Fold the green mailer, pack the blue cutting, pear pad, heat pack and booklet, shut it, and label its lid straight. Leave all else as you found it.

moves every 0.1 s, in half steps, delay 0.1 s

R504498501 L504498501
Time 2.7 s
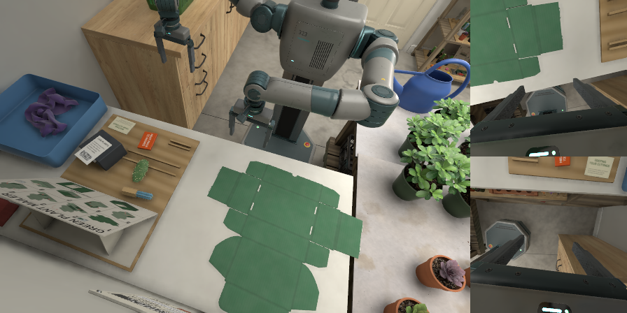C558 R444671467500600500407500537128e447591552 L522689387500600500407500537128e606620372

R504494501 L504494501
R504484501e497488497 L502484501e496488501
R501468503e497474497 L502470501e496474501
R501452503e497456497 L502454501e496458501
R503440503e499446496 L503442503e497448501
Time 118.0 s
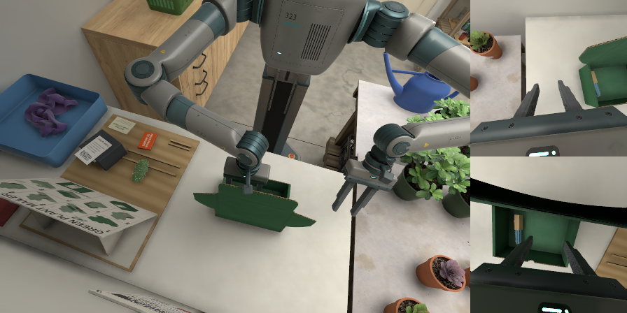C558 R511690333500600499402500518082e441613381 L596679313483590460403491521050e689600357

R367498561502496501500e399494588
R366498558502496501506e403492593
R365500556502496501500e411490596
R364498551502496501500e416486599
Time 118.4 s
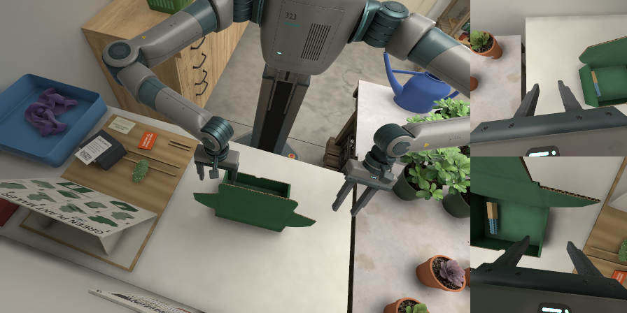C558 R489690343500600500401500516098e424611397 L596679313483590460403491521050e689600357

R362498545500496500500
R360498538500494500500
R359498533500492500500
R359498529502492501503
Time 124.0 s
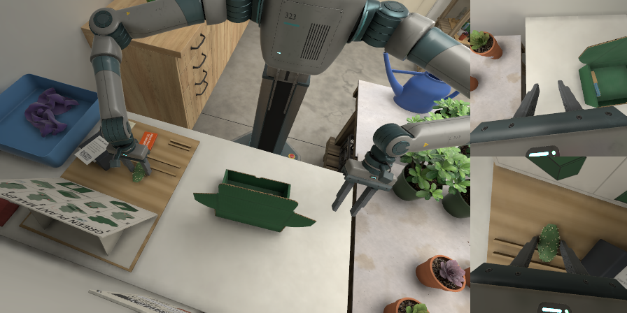C558 R416715360500600500402500518059e403615438 L596679313484590460403491521050e689600357

R501498503500500500497
R502498501500500500497
R502498501500500500497
R502498501500500500497
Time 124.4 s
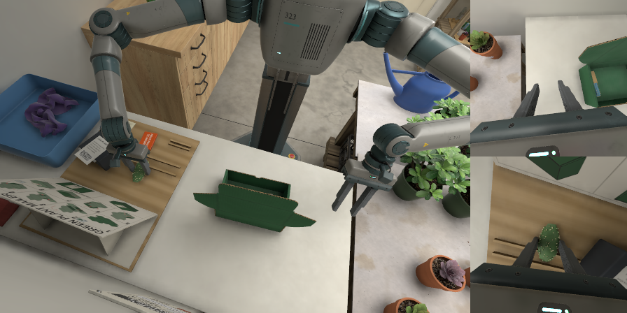C558 R416715360500600500402500518053e403615438 L596679313484590460403491521050e689600357

R501498503500500500497
R501496503500500500497
R501496503500500500497
hold
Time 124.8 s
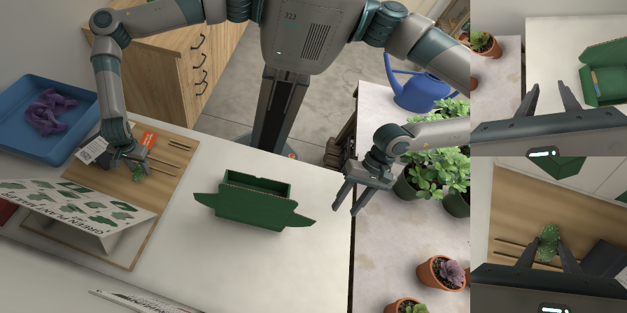C558 R416715360500600500402500518049e403615438 L596679313484590460403491521050e689600357

R502496501500500500497
R502486501
R502472501
R501446503
R501424503
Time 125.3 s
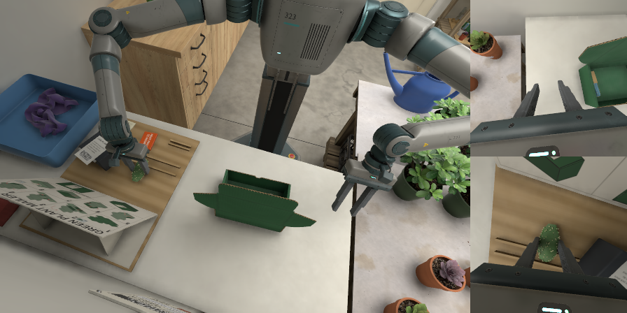C558 R416712360500600500402500518049e402613438 L596679313484590460403491521050e689600357

R501410503
R501410503
R501434503
R502464501500500500500
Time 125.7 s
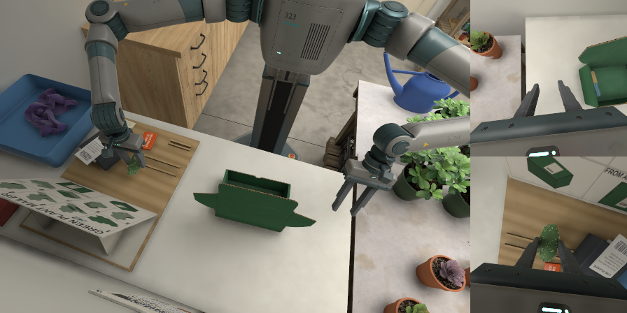C558 R416698360500600500402500518049e401609441 L596679313484590460403491521050e689600357

hold
hold
hold
R528472496
R557452491e504486480
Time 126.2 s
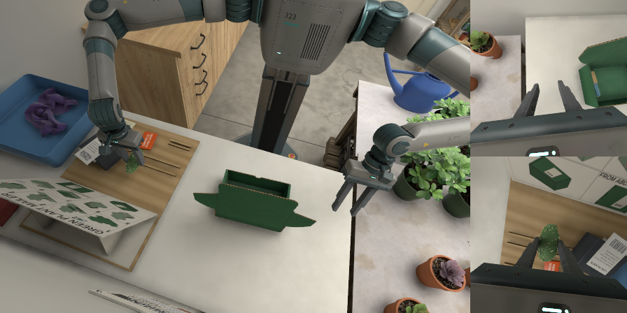C558 R416696360500600500402500519049e401608441 L596679313484590460403491521050e689600357

R593452483e510488461
R615470480e516494442
R631490476e523506428
R634496475500502500500e527508422
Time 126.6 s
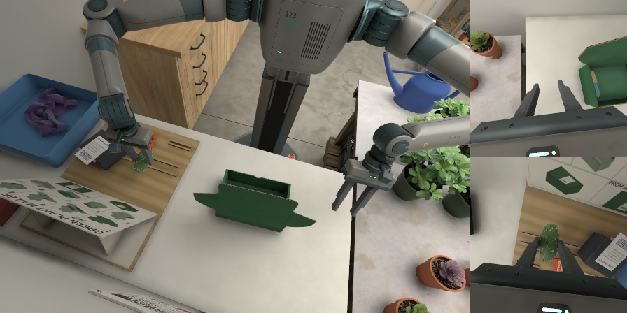C558 R431690357500600500402500519049e403607434 L596679313484590460403491521050e689600357

R634496475
R635496478
R635498478
R636498476
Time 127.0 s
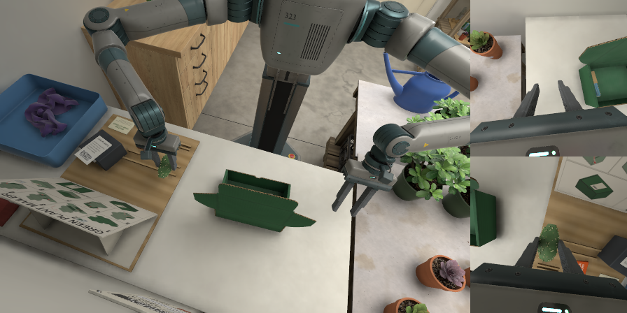C558 R454690352500600500402500520049e408609421 L596679313484590460403491521050e689600357

R634498475e555512404
R634498473e562512402
R634500469e569512402
R632502466500502500500e578510399
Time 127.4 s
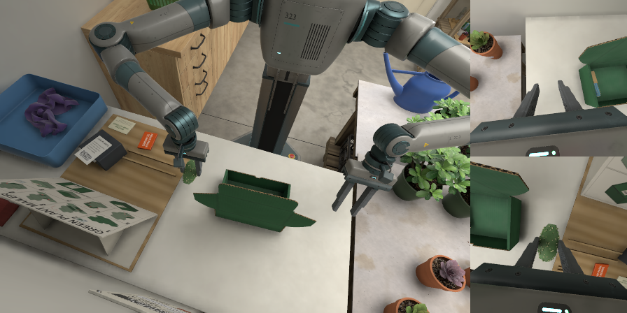C558 R476690347499600500402499519049e418611404 L596679313484590460403491521050e689600357

R630502461
R628502459
R627502456
R627504456
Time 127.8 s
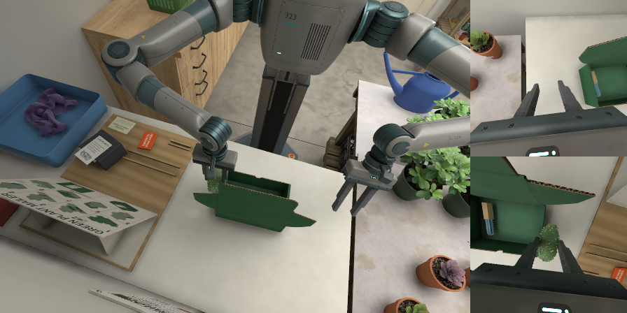C558 R498691340499600501402499520049e433613388 L596679313484590460403491521050e689600357

R628504454
R626506454e607512427
R619516456e607512435
R606530462
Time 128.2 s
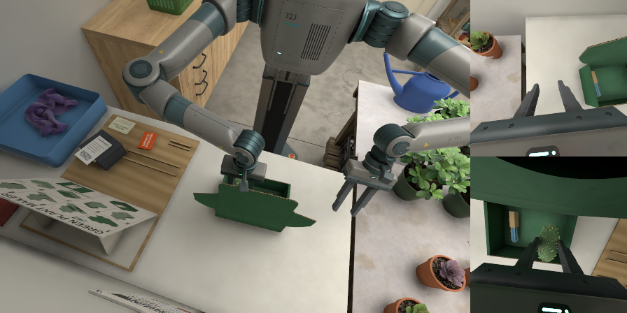C558 R519692332499600501402499520049e451615375 L596679313483590460403491521050e689600357

R575558475
R540584487
R511602497
R499604502
